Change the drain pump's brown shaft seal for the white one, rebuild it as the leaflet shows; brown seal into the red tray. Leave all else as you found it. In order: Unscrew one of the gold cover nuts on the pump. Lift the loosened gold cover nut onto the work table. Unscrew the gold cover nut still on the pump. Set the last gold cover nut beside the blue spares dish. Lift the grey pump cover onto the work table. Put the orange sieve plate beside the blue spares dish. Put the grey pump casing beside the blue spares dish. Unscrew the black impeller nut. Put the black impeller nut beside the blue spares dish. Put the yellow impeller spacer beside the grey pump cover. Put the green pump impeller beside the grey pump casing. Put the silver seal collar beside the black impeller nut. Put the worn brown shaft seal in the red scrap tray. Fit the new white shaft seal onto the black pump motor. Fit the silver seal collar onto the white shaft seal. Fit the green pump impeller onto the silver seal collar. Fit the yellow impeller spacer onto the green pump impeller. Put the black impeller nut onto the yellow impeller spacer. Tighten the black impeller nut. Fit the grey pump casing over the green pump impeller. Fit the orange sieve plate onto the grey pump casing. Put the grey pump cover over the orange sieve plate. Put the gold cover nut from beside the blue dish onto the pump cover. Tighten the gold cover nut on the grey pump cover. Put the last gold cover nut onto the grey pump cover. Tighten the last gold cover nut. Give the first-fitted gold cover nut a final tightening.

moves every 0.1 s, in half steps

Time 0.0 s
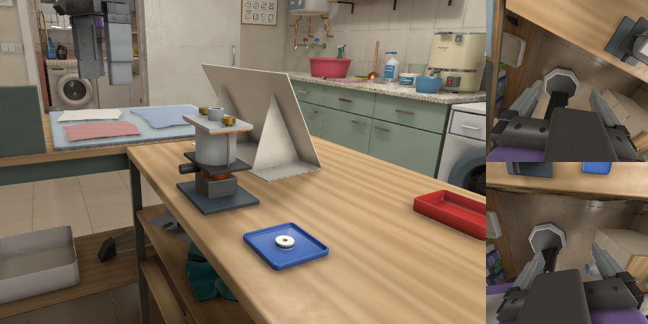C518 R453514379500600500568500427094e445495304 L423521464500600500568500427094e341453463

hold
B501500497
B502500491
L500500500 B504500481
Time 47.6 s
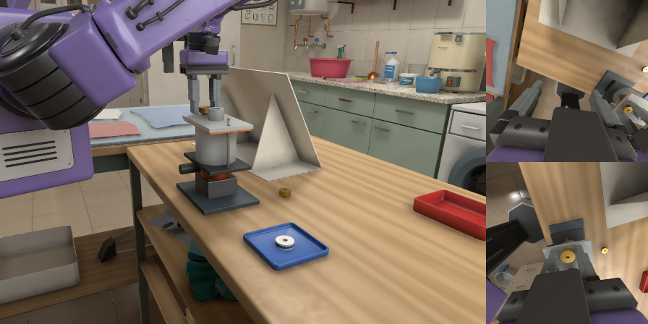C518 R480538454500600500593500536036e507473375 L458521503500600500568500426094e377451489

R500498500500656500500
R500498500500656500500e453442499
R500498500500658500500
R500500500500656500500e444442499
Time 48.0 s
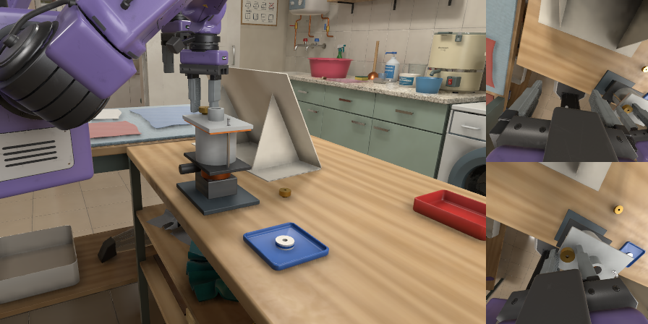C518 R480538454500600500586500450036e499463375 L458521503500600500568500426094e377451489

R500500500500656500500
R500500500502656499500e434446505
R500498500502656499500
R500498500500656500500e424452511
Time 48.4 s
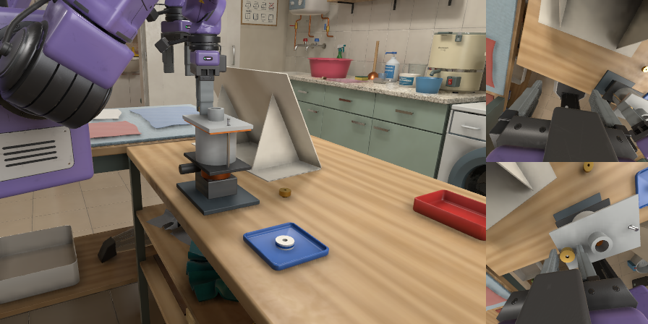C518 R480538454500600500515500401036e488454376 L458521503500600500568500426094e377451489

R500498500500656500500
R500498500500656500500e416460518
R500500500500648500500
R500500500502606499500
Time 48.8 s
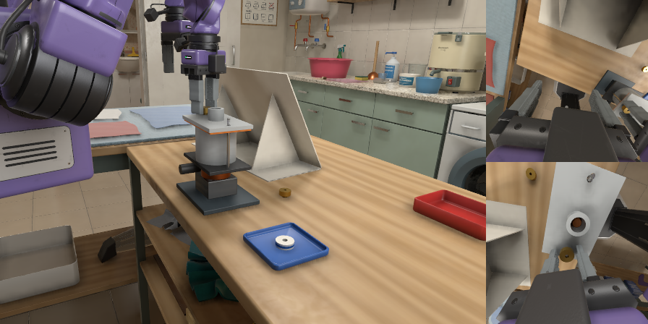C518 R480538454500600500433500425036e474447379 L458521503500600500568500426094e377451489

R502500499502558499500
hold
hold
R500500500
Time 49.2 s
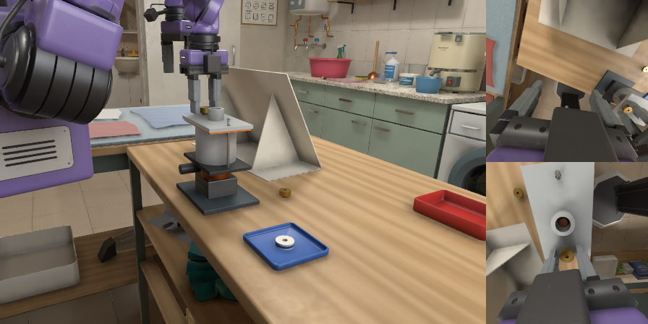C518 R480538454500600501417500445036e469445379 L458521503500600500568500426094e377451489

hold
R498500501498498501464
hold
R500500500498470501500e523508496
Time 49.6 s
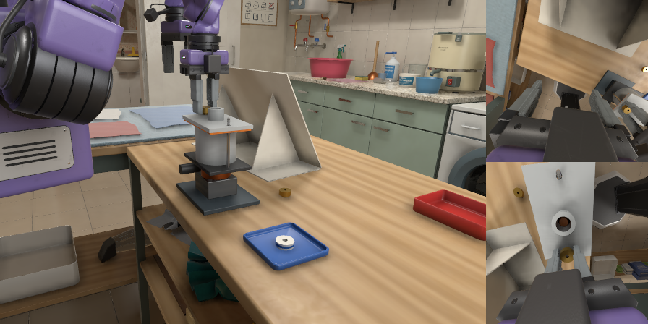C518 R480538454500600500417500444026e470445380 L458521503500600500568500426094e377451489

R500500500500426500500
R500500500500382500500e574528481
R500500500500358500500
R500500500500350500500e589544482
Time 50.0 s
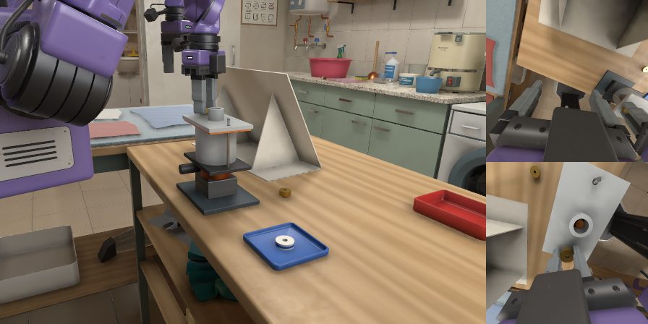C518 R480538454501600500456500410026e478448377 L458521503500600500568500426094e377451489

R500500500498348501500
R500500500498348501500e583554487
R500500500498346501500
R498500501498346501500e572560493
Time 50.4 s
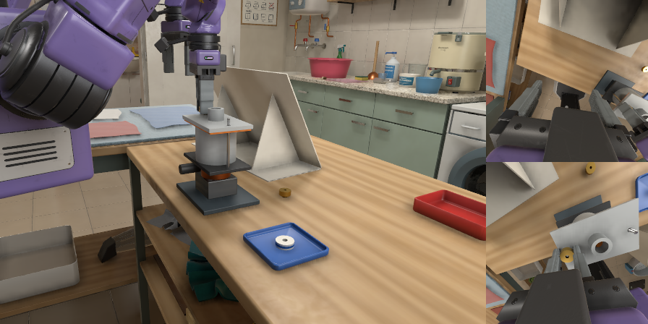C518 R480538454501600500540500408026e492456375 L458521503500600500568500426094e377451489

R498500501498348501500
R498500501498348501500e559562499
R498500501498348501500
R498500501498348501500e549562502
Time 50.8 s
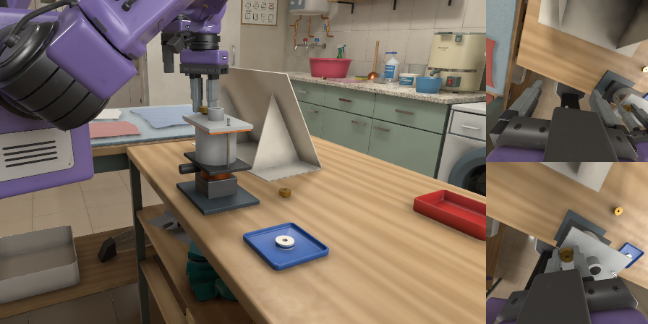C518 R480538454501600500596499472026e501466375 L458521503500600500568500426094e377451489

R498500501500348500500
R498498501501346502500e541562504
R498498501501346502500
R498498501499346503500e533564506
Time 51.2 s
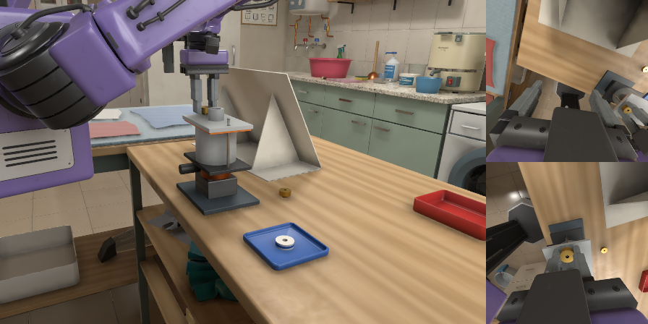C518 R480538454501600500583499555026e508476375 L458521503500600500568500426094e377451489

R498498501498348501500
R498498501500348500500e527564510
R498498501500348500500
R498498501500346500500e520562511
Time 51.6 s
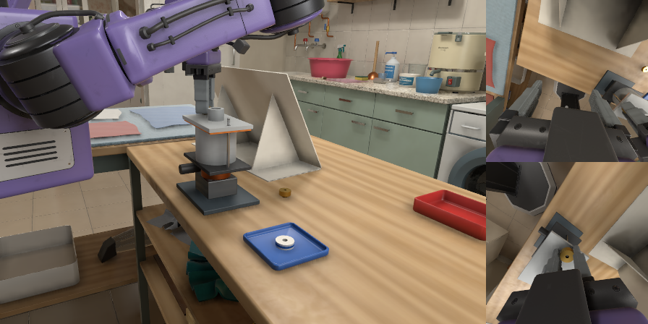C518 R480538454500600500512500599026e513486377 L458521503500600500568500426094e377451489

R498498501500346500500
R498498501500346500500e515564514
R500498500498348501500
R500498500498348501500e511566515
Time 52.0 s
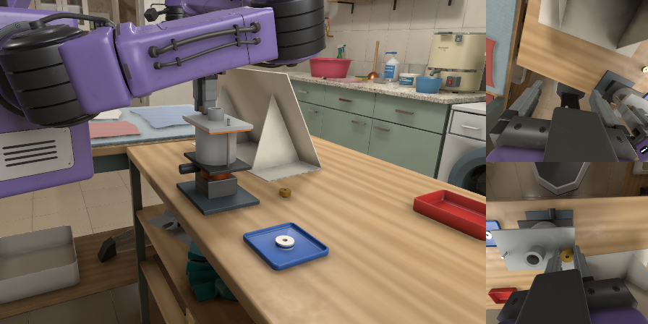C518 R480538454500600500432500573026e515495379 L458521503500600500568500426094e377451489

R500498500500348500500
R500498500500374500500
R500498500500418500500
R500498500500464500510
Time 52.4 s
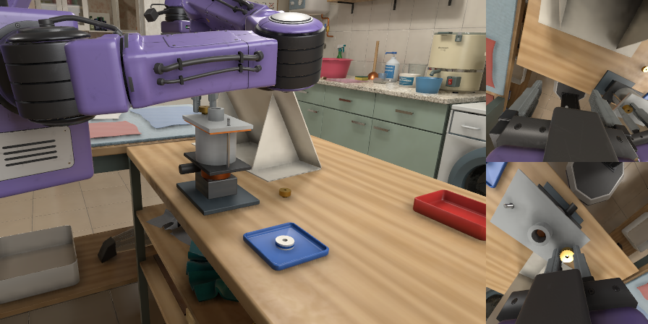C518 R480538454500600500400500508026e516504381 L458521503500600500568500426094e377451489

R500500500500492500500
R500500500500528500500
R499502498500576500500e500476491
R499500498500620500500
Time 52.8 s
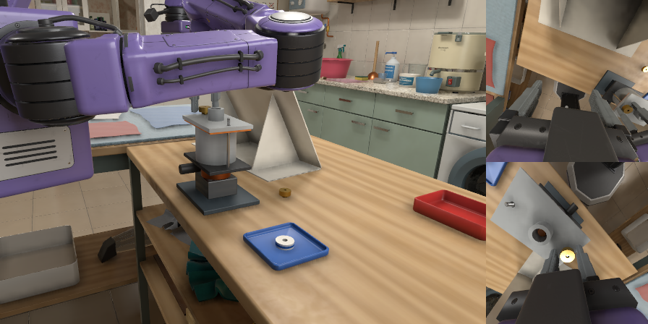C518 R480538454500600500402500517036e516502381 L458521503500600500568500426094e377451489

R497500499500646500500e494444485
R498498501500654500500
R498498501500656500500e489440485
R500498500500656500500
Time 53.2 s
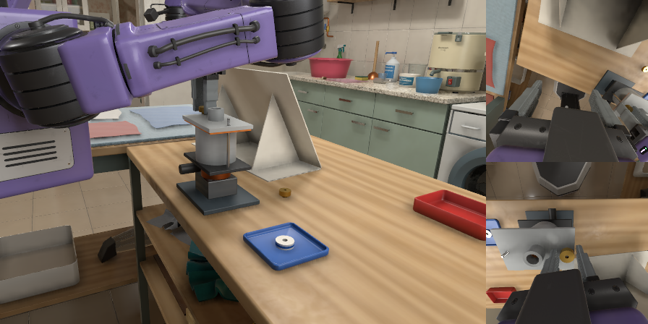C518 R480538454500600500447500585036e515493378 L458521503500600500568500426094e377451489

R500500500500656500500e485442486
R500500500500656500500
R500500500502656499500e478442490
R500498500502656499500
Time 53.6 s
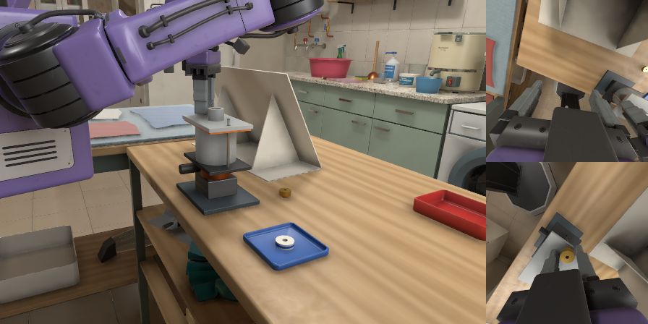C518 R480538454500600500533500594036e511483376 L458521503500600500568500426094e377451489

R500498500500656500500e473442490
R500498500500658500500
R500498500500658500500e465442495
R500500500500656500500
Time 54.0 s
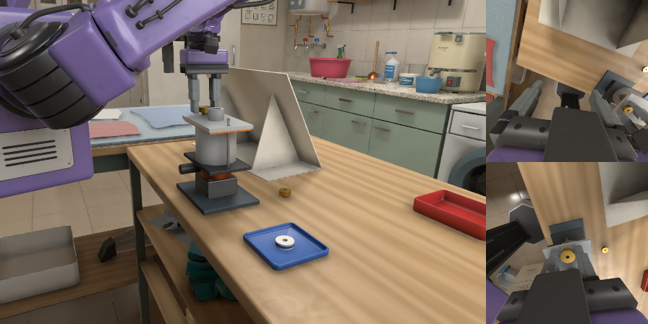C518 R480538454500600500594500534036e506472375 L458521503500600500568500426094e377451489

R502498499500656500500e459444493
R500498500500656500500
R500498500500656500500e449440499
R500500500500630500500
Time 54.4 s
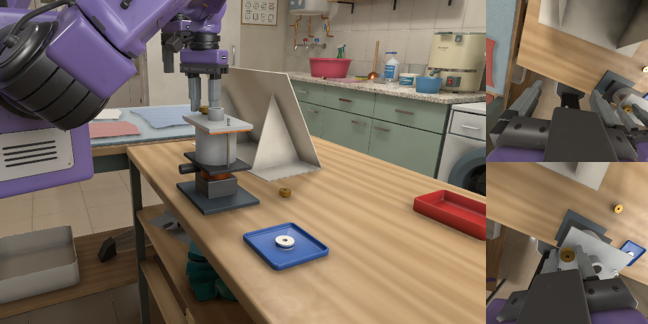C518 R480538454500600500586500448036e499463375 L458521503500600500568500426094e377451489

R500500500500582500500
hold
hold
R502500499
